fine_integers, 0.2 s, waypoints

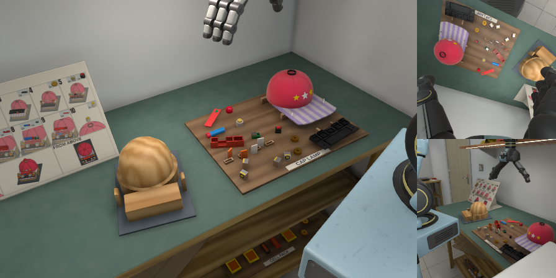R 572 -141 355, 0 0 -100, 0 100 0, 152, tips 0 -116 160, 30 114 163, 0 114 163, -30 114 163. Camera 77 481 656, 56 -52 -64, -71 -70 -6
57162,-14090,35484,0,31416,-9,15230,0,-11555,16002,3034,11390,16255,0,11389,16255,-3034,11389,16255

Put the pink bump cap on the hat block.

54923,-15488,34674,275,31506,120,15230,0,-10355,16902,3034,10290,17055,0,10289,17055,-3034,10289,17055
